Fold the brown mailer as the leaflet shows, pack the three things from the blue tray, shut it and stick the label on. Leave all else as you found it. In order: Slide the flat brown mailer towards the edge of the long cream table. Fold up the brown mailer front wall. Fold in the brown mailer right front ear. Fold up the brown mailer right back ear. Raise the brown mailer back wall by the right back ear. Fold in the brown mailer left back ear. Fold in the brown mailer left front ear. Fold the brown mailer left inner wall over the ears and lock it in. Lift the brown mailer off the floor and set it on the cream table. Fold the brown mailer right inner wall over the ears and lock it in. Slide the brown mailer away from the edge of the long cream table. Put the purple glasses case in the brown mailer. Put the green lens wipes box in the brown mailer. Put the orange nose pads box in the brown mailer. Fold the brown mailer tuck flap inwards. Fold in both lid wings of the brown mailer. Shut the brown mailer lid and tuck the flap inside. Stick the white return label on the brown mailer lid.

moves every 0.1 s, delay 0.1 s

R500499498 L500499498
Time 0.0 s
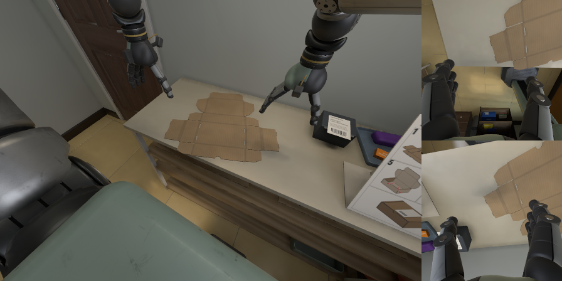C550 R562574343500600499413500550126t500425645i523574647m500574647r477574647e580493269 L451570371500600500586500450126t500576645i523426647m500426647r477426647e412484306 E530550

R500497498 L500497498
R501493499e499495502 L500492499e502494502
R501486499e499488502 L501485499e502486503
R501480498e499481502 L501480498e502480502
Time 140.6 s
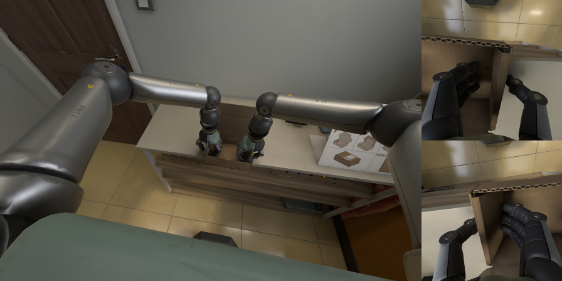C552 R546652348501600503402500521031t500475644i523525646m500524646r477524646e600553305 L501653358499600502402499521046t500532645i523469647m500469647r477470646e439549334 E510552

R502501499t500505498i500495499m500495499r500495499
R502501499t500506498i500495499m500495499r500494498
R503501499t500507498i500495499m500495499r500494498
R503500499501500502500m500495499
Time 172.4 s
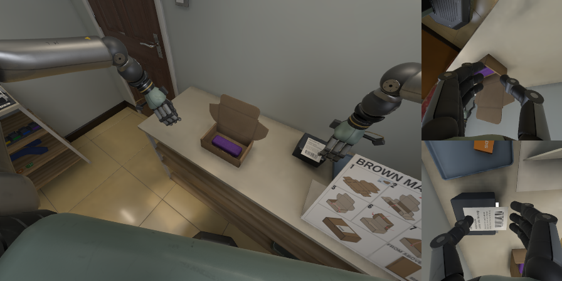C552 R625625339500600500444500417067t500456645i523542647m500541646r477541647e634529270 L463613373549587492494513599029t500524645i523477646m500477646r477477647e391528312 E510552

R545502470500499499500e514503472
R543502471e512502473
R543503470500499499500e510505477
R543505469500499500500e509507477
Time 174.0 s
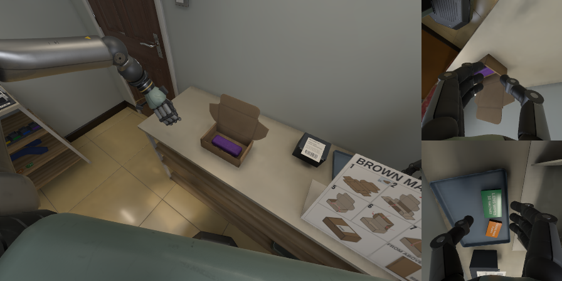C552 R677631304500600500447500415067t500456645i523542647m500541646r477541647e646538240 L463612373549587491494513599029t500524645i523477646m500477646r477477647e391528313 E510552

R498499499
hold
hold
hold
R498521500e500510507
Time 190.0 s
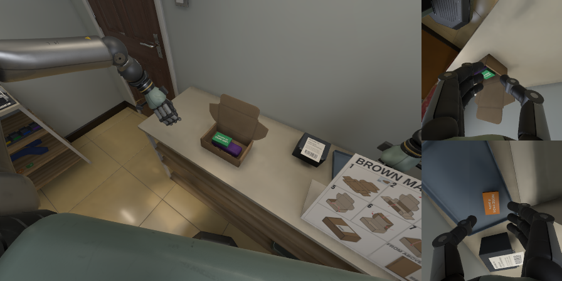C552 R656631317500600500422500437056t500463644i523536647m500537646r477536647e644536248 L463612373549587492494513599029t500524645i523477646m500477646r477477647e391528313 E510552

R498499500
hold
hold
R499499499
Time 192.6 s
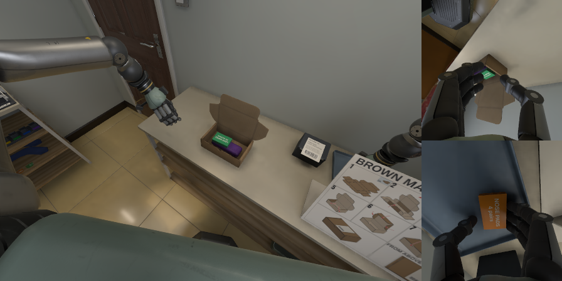C552 R655652321500600500423500436052t500464644i523534647m500535646r477534647e642546256 L463613373549587492494513599029t500524645i523477646m500477646r477477647e391528313 E510552

Rt500504500i500495500m500496500r500495500
Rt500504500i500495500m500496500r500495500
Rt500504500i500495500m500496500r500495500
Rt500499500i500500499m500496500r500500499
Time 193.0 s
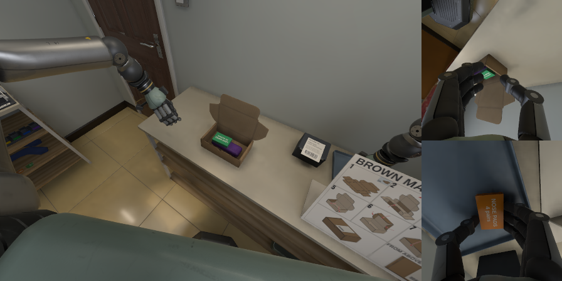C552 R655652321500600500423500436043t500468645i523529647m500529646r477529647e642546256 L463613373549587492494513599029t500524645i523477646m500477646r477477647e391528313 E510552

Rm500499500
Rt500504499i500498499r500498499
Rt500508499i500495500m500499500r500496500
Rt500510498i500494500m500497500r500495500
hold
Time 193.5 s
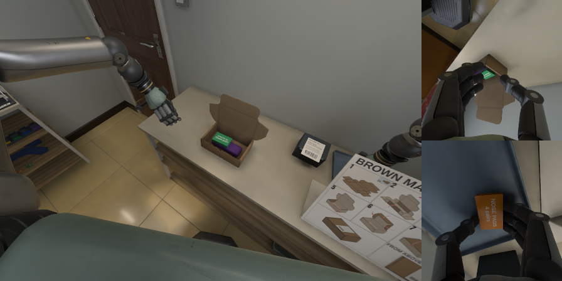C552 R655652321500600500423500436042t500469645i523528646m500528646r477528646e642546256 L463613373549587492494513599029t500524645i523477646m500477646r477477647e391528313 E510552

Rt500509498m500496499r500495499
Ri500495499
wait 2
R498480500
R497461500
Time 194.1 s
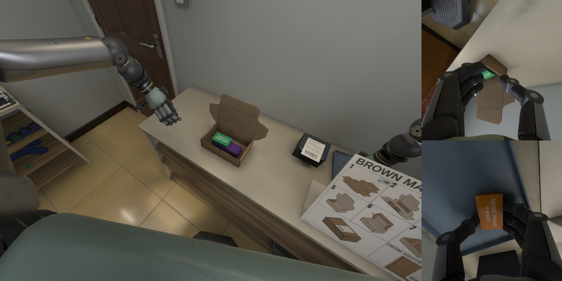C552 R655652321500600500423500436040t500469645i523527647m500528646r477527646e642546256 L463613373549587492494513599029t500524645i523477646m500477646r477477647e391528313 E510552

R495453501
R492454503500499500500
R481460510500497500500
R470467517499495500500
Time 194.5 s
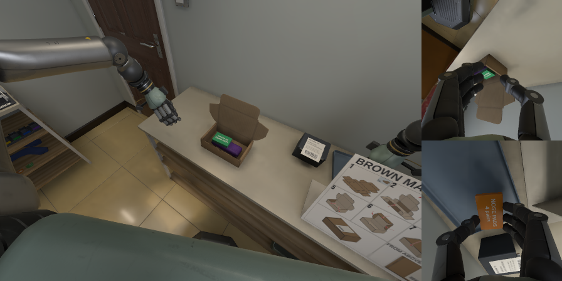C552 R653635323500600500424501435040t500469645i523527647m500528646r477527646e643540253 L463613373549587492494513599029t500524645i523477646m500477646r477477647e391528313 E510552

R460479523499493500500e489486525
R454489526500492500500e486484529
R452495527500492500500e483485532
R452497526500492501500e481489534
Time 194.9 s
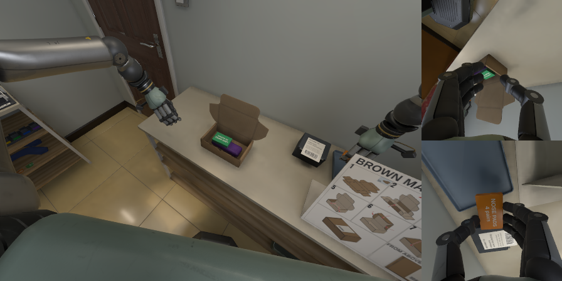C552 R638625332500600500430500428040t500469645i523527647m500528646r477527646e639534261 L463613373549587491494513599029t500524645i523477646m500477646r477477647e391528313 E510552

R451497523500492501500
R449498519500492500500
R447498511500494500500
R447499502500496500500
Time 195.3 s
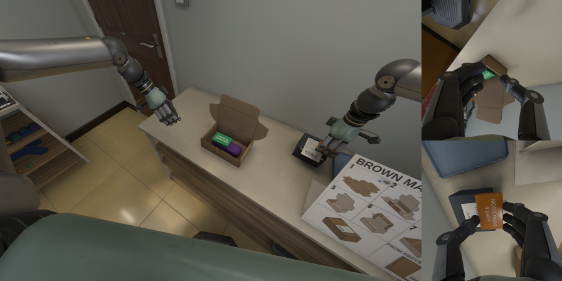C552 R616624342500600500440500420040t500469645i523527647m500528646r477527646e632530273 L463613373549587492494513599029t500524645i523477646m500477646r477477647e391528312 E510552

R446499492501497501500e489492512
R448500484e489489510
R448500480e489493511
R448501480e488499514
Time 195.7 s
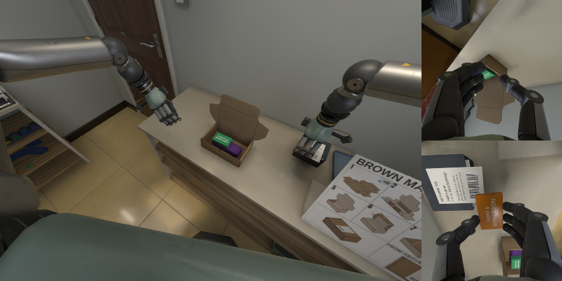C552 R594624340500600500443500418040t500469645i523527647m500528646r477527646e627528279 L463613373549587492494513599029t500524645i523477646m500477646r477477647e391528312 E510552

R448501484e484500518
R448502489e478500523
R448502498
R448503508
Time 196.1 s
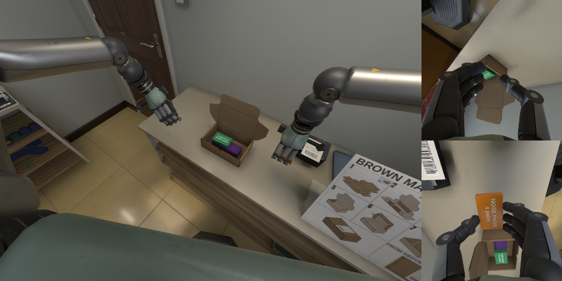C552 R571625334500600500443500418040t500469645i523527647m500528646r477527646e621526286 L463613373549587491494513599029t500524645i523477646m500477646r477477647e392528313 E510552

R450504519
R454504526
R455504530
R456504530e450505526
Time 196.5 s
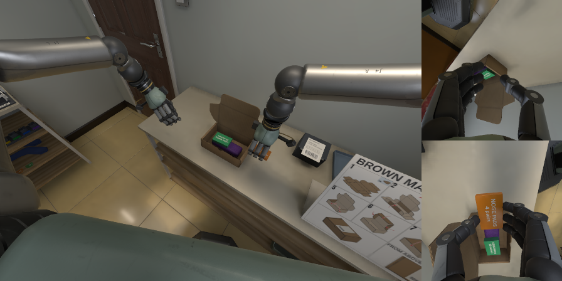C552 R549627341500600500443500418040t500469645i523527647m500528646r477527646e604528299 L463613373549587492494513599029t500524645i523477646m500477646r477477647e392528312 E510552

R457504529e448503522
R459503527e448507519
R475502517
R492500505
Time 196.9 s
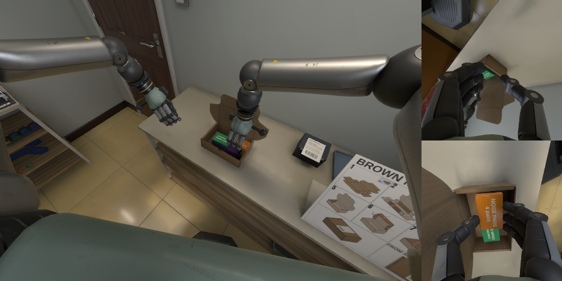C552 R530629354500600500443500418040t500469645i523527647m500528646r477527646e583530309 L463613373549587492494513599029t500524645i523477646m500477646r477477647e392528312 E510552

hold
hold
hold
hold
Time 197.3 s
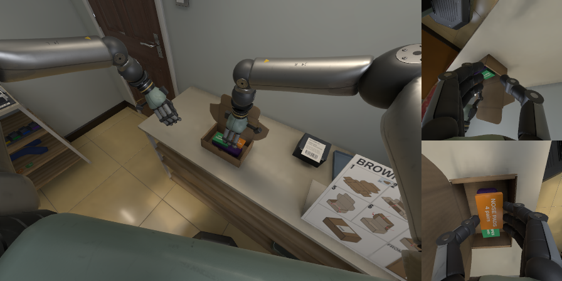C552 R528629356500600500443500418040t500469645i523527647m500528646r477527646e581531310 L463613373549587492494513599029t500524645i523477646m500477646r477477647e392528312 E510552

R501499499t500508499i500494499r500495499
R502499499
hold
hold
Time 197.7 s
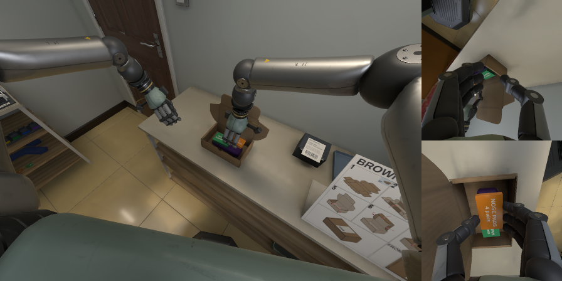C552 R528629356500600500443500418040t500469645i523527647m500527646r477527646e581531309 L463613373549587491494513599029t500524645i523477646m500477646r477477647e392528312 E510552

hold
hold
R507515500
R512529500
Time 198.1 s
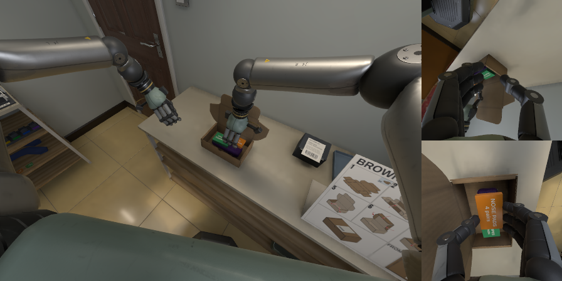C552 R528630356500600501443500418040t500469645i523527647m500527646r477527646e581531309 L463613373549587492494513599029t500524645i523477646m500477646r477477647e392528312 E510552

R510529499499500500500
R505522500
R499515500
R497511499
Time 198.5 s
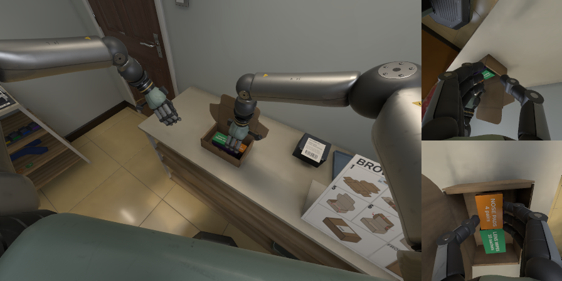C552 R531642356500600499443499418040t500469645i523527647m500527646r477527646e581538310 L463613373549587491494513599029t500524645i523477646m500477646r477477647e392528312 E510552

R497506501501500500500
R497503502
R498500501
R499500500
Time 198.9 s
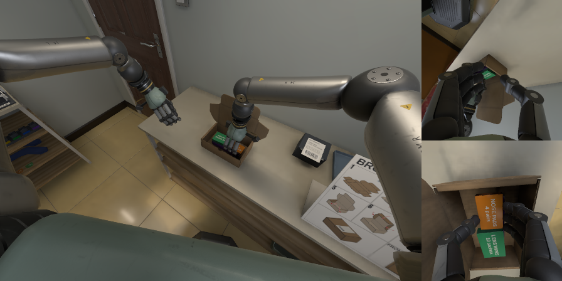C552 R530644357500600500443500418040t500469645i523527647m500527646r477527646e580540311 L463613373549587492494513599029t500524645i523477646m500477646r477477647e392528312 E510552

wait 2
Rt500506499i500496499m500498500r500496499
Rt500502500i500499500m500499500r500499500
Rt500499500i500501500m500501500r500501500
hold
Rt500499500i500501500m500501500r500501500
Rt500499500i500501500m500501500r500501500
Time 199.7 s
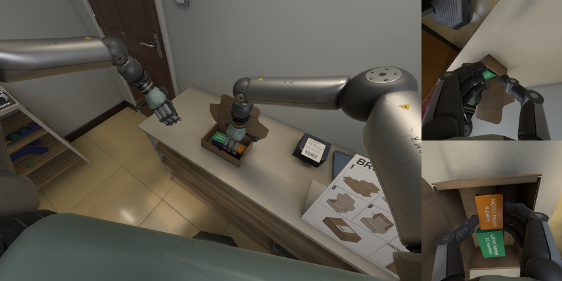C552 R530644357500600500443500418043t500468645i523528647m500528646r477528646e579540311 L463613373549587492494513599029t500524645i523477646m500477646r477477647e392528312 E510552

Rt500497500i500503500m500503500r500503500
Rt500495500i500504500m500504500r500504500
Rt500497500i500504500m500504500r500504500
Rt500499500i500503500r500503500
hold
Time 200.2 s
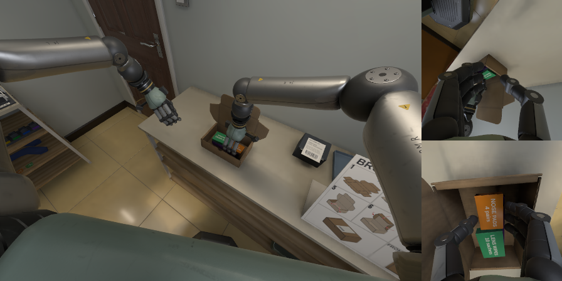C552 R530644357500600500443500418050t500464645i523532647m500532646r477532646e579541311 L463613373549587492494513599029t500524645i523477646m500477646r477477647e392528312 E510552

Rm500501500
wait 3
R500478495
R501457490
R509453481502497502500e524470489
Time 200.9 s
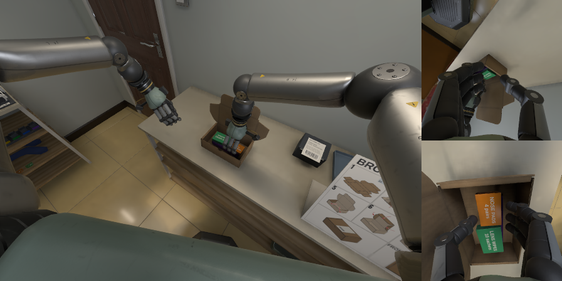C552 R529638356500600500443500418051t500464645i523533647m500533646r477533646e580539310 L463613373549587491494513599029t500524645i523477646m500477646r477477647e392528312 E510552

R520463474503494504500e542476482
R532473474505491508500e556485474
R541482478506489510500
R545487491505487511500
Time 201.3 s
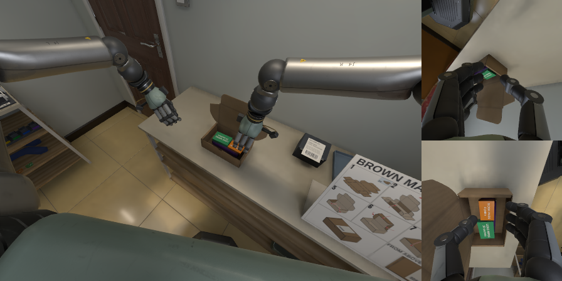C552 R539624347491599506452501412052t500464645i523533647m500533646r477533646e598528303 L463613373549587492494513599029t500524645i523477646m500477646r477477647e392528312 E510552

R545489504504487512500
R545490512503487512500
R545491516503487512500
R546491518504487513500
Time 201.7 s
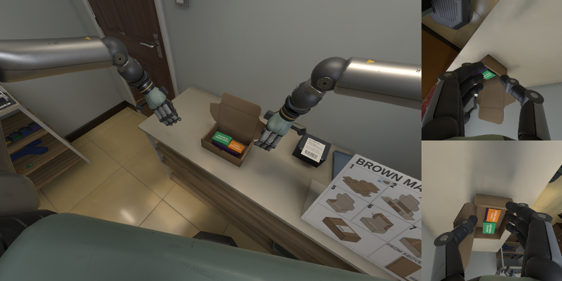C552 R558619350473596508470500405051t500464645i523533647m500534646r477534646e620529287 L463613373549587492494513599029t500524645i523477646m500477646r477477647e392528313 E510552

R544492516504488512500e513503486
R527494509502492507500
hold
R499499499
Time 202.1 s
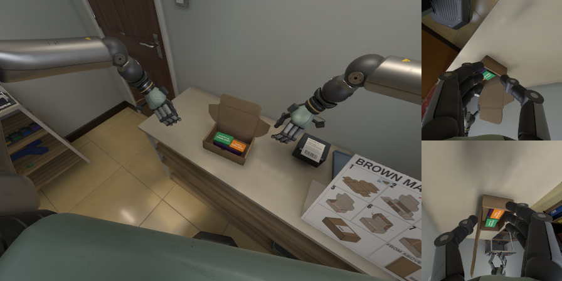C552 R572617355458590507484500401051t500464645i523533647m500533646r477534646e627531280 L463613373549587492494513599029t500524645i523477646m500477646r477477647e391528312 E510552

hold
hold
hold
B500503496
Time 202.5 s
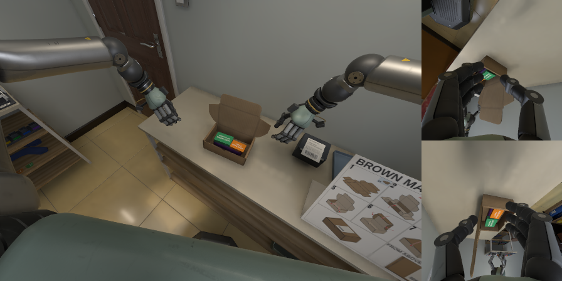C552 R572617355458591507484500401051t500464645i523533647m500534646r477534646e627531280 L463613373549587492494513599029t500524645i523477646m500477646r477477647e392528312 E510552

B499514486
B499528472
B499541460
B500552449
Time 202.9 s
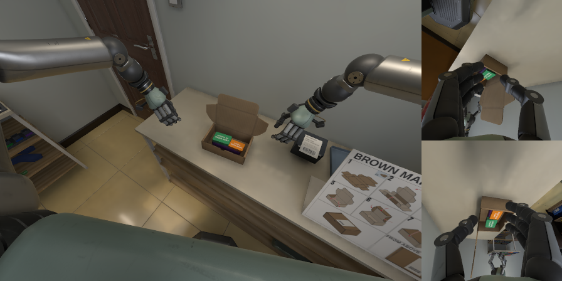C552 R571617355458591507484500401051t500464645i523533647m500534646r477534646e626531282 L462613373549587492494513599029t500524645i523477646m500477646r477477647e390528311 E510552

B500559443
B500560441
B500558442
B500552447
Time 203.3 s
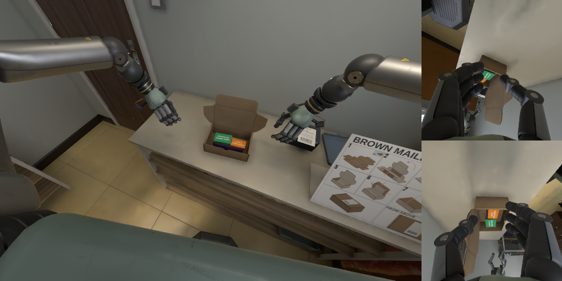C552 R572616355459591507484500401051t500464645i523533647m500534646r477534646e629531283 L463613373549587492494513599029t500524645i523477646m500477646r477477647e393528310 E510552

B500542457
B499530470
B499515484
hold
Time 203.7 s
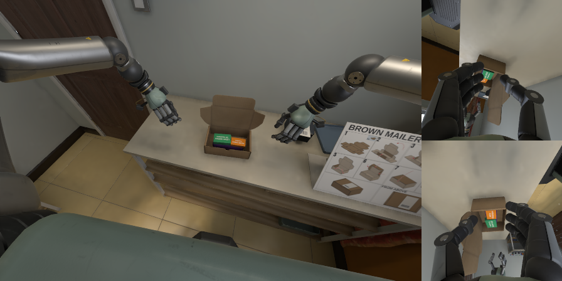C552 R573617355459591507483500401051t500464645i523533647m500534646r477534646e629531281 L464613373549586491494513599029t500524645i523477646m500477646r477477647e393528312 E510552

hold
hold
hold
hold
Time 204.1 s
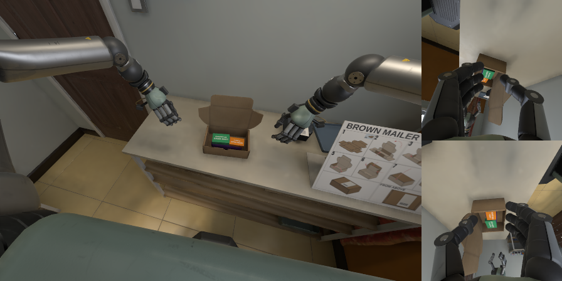C552 R572617355458591507483500401051t500464645i523533647m500533646r477534646e626531280 L463613373549587492494513599029t500524645i523477646m500477646r477477647e391528313 E510552

hold
hold
hold
R500497500500500501500t500501500i500499500 L503496500500500499500
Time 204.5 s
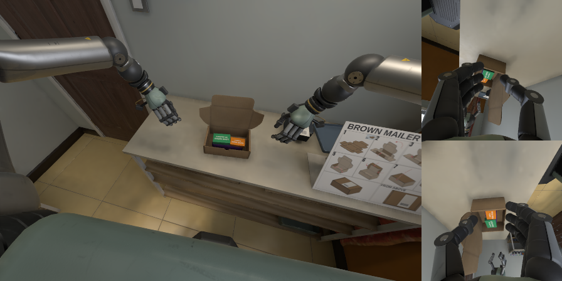C552 R572617355459591507484500401051t500464645i523533647m500533646r477534646e627531280 L463613373549587492494513599029t500524645i523477646m500477646r477477647e392528312 E510552

R496482508500500506500t500504500i500496500m500496500r500496500 L514485504501502495500
R491467516501500512500t500508500i500492500m500493500r500493500 L526472509502505491500t500493498i500503499m500503499r500504499
R488460519501500515500t500510500i500490500m500490500r500490500 L531466512502506488500t500499500i500501500m500501500r500501500
R488461520501500516500t500506500i500494500m500495500r500495500 L533465513502506488500t500496499i500502500m500502500r500503500
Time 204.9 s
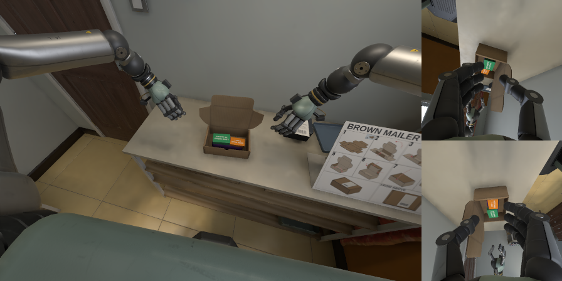C552 R569607360448585507483498401042t500469645i523528647m500529646r477529647e627530281 L471605376557582490500512599026t500522644i523478646m500478646r477479646e393528314 E510552

R485465524501500516500t500506500i500494500m500495500r500495500 L535468515502506488500t500488496i500507498m500507498r500507498
R481471528501500515500t500502499i500499499m500499500r500499500 L536473517502505488500t500499500i500501500m500501500r500501500
R476482532501500513500t500505498i500497499m500498499r500498499 L538482521502505489500t500504502i500499501m500499501r500498501
R473493533501500511500t500503500i500499500m500498500r500498500 L538491523502504490500
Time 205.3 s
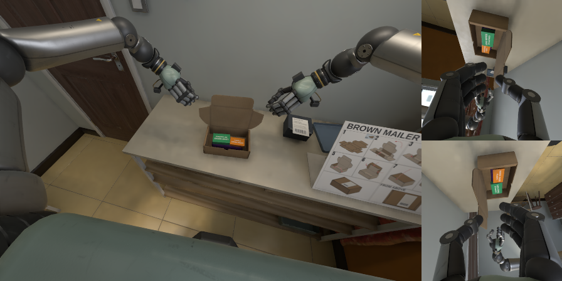C552 R561593372430571508484496401031t500475645i523522646m500524646r477524646e622531286 L486592383569571487510508599018t500517643i523481646m500482646r477482646e400528319 E510552

R474502525500500508500t500502500m500499500r500499500 L535500518501503492500m500498501
R477508515t500504499i500498500m500498500r500498500 L530507510501502495500i500499500r500499500
R480510505501501502500t500500501i500499500m500498500 L523511501
R481512500t500502500i500499500m500499500r500499500 L519513495
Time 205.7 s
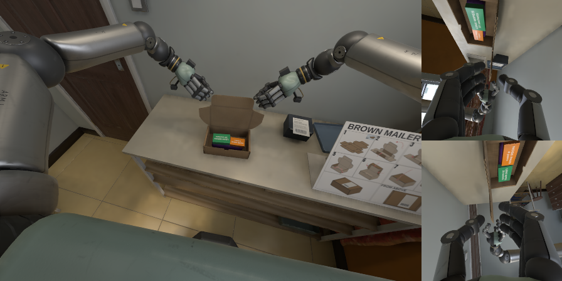C552 R550595381424565508485494401026t500478644i523521646m500522646r477522646e613535294 L501593389575564484516506599025t500522645i523479647m500479647r477479647e413532325 E510552

R484513499t500499500i500501500 L517513494
R485512501t500499500 L515513495
R490508500 L510509497
hold
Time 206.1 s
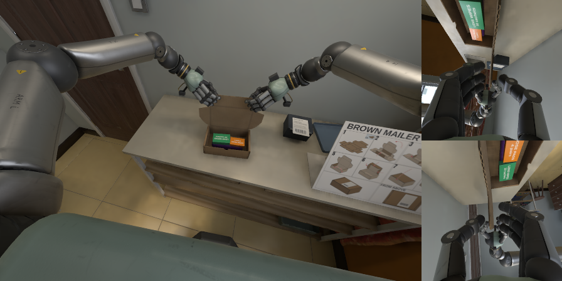C552 R543600382424564508484494401025t500478645i523521646m500521646r477521646e611540297 L508599388575564484516506599025t500522645i523479647m500479647r477479647e416536328 E510552

hold
R500498498
hold
hold
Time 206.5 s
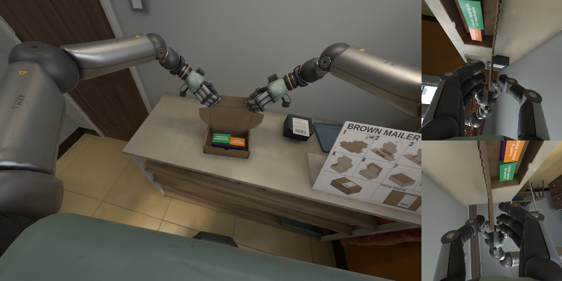C552 R543601382424564509484495401026t500478645i523521646m500521646r477521646e611541297 L508599388575564484516505599025t500522645i523479647m500479647r477479647e416537328 E510552

L499500500
L499500500
hold
hold
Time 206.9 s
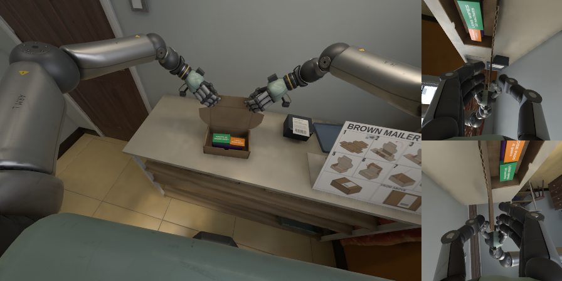C552 R543601382424564509484494401026t500478645i523522646m500521646r477521646e611541297 L508600389575564485516505599025t500522645i523479647m500479647r477479647e416537328 E510552

Rt500501500i500499500m500499500 Lt500498500i500502500m500502500r500502500
Rt500504500i500495500m500496500r500496500 Lt500495500i500505500m500505500r500505500
Lt500495500m500505500r500505500
Rt500504500i500495500m500496500r500496500 Lt500495500i500505500m500506500r500505500
Rt500504500i500495500m500496500r500496500 Lt500495500i500505500m500506500r500505500
Rt500504500i500495500m500496500r500496500 Lt500495500i500505500m500506500r500505500
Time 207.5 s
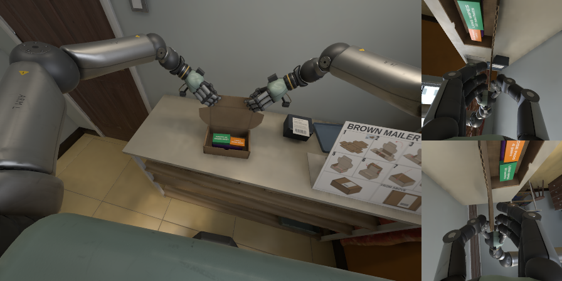C552 R543601382424564509484494401018t500481645i523517646m500517646r477518646e611541297 L508600389575564485516505599016t500518645i523484647m500484647r477484647e416537328 E510552

Rt500504500i500495500m500496500r500496500 Lt500495500i500505500m500506500r500505500
Rt500504500i500495500m500496500r500496500 Lt500495500i500505500m500506500r500505500
Rt500504500i500495500m500496500r500496500 Lt500495500i500505500m500506500r500505500
Rt500502500i500495500m500496500r500496500 Lt500495500i500505500m500501499r500506500
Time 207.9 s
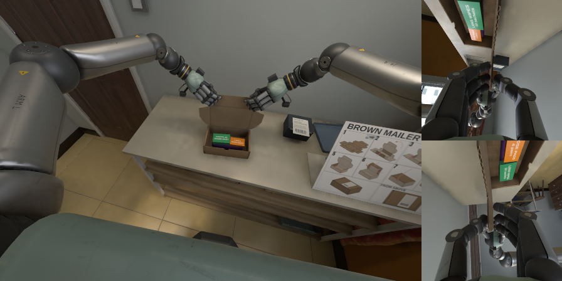C552 R543601382424564509484494401010t500485645i523511647m500513646r477513646e611541297 L508600389575564484516505599004t500512645i523490647m500491647r477490647e416537328 E510552

Rt500499500i500495500m500496500r500496500 Lt500495500i500505500m500500499
Ri500496500m500496500r500496500 Lt500494497i500503499m500505498r500503498
Ri500497500m500496500r500496500 Lt500488494i500505497m500509497r500506497
Rm500496500r500496500 Lt500484491i500508495m500511496r500509495
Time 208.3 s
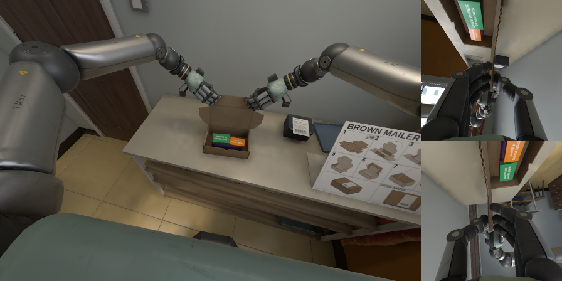C552 R543601382424564509484494401005t500486645i523506647m500508646r477509646e611541297 L508599389575564485516505599000t500510646i523493648m500492647r477492648e416537328 E510552

Rt500504499i500498499m500500499r500499500
Rt500510496i500495497m500498498r500497498 Lt500484491i500509496m500511496r500510496
Rt500515493i500492496m500495497r500495497
Rt500515493i500491496m500494498r500495497
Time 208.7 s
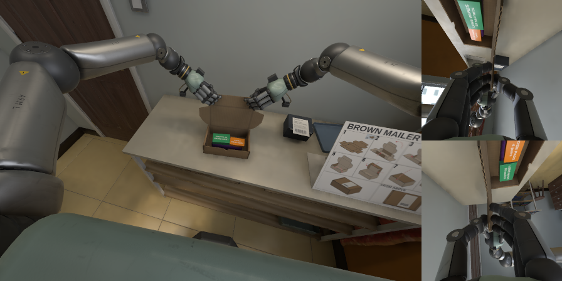C552 R543601382424564509484494401001t500487644i523505647m500506645r477505646e611541297 L508600388575564484516506599000t500509645i523493646m500493647r477493647e416537328 E510552

Rm500494498r500495498
Ri500490496
hold
hold
Ri500491496
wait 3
R498500490511500498500 L498501491511500499500
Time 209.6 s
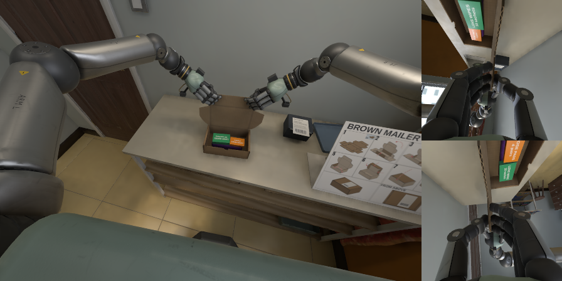C552 R543601382424564509484494401000t500488644i523504646m500504645r477505645e611541297 L508600388575564484516505599000t500509645i523494646m500494647r477493647e416537328 E510552

R497501481522500496500 L496502483522500497500
R496501476526500496500e540511465 L495503478526500497500e458505480
R497502478527500496500 L496505480527499497500e461505479
R497503481527500496500 L496506483527499496500
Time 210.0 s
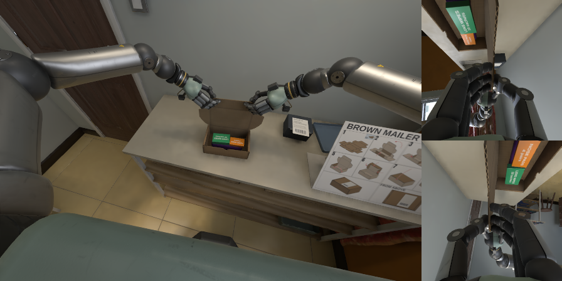C552 R542601376427562528485525404000t500488644i523504647m500504645r477504645e623544287 L507600383578562503516475596000t500509645i523493646m500494647r477494647e402538322 E510552

R498504483527500496500 L496507485526500496500
R498504485527500496500 L497509487526500497500
R498506487527500496500i500488495r500498499 L497510488527500497500
R498506488526500496500 L497511488527500497500m500509497r500506497
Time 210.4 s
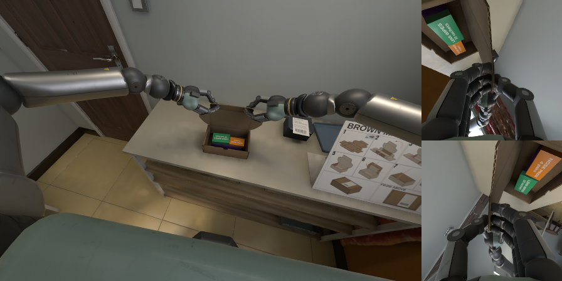C552 R541603371430551550487560421000t500488644i523505647m500504645r477503645e634549274 L506601377582551526513440579000t500510645i523493646m500494647r477495646e389542313 E510552

R499507488527500496500e509518481 L498512489527500496500
R499507489527500496500e506517485 L498513490526500496500
R499507491527500496500e503520489 L499513492527500497500
R499508493527500496500e500526492 L499514493527500497500
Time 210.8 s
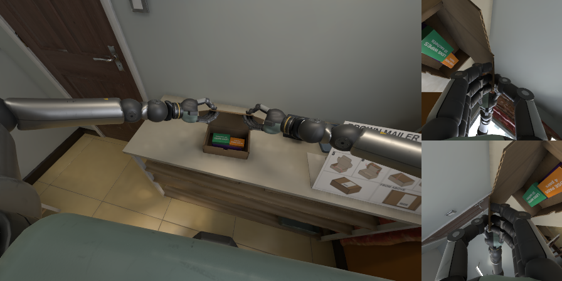C552 R540606367433533567492586450000t500488644i523505647m500504645r477503645e638557266 L506604373585532542508413549000t500510645i523493646m500495647r477495646e383550308 E510552

R500508494527499496500e497526496 L499514494526500496500
R500508495527500496500 L499514495526500496500
R500508496527500496500m500494497 L500515496527500497500
R500509496528500496500 L500515496528500497500
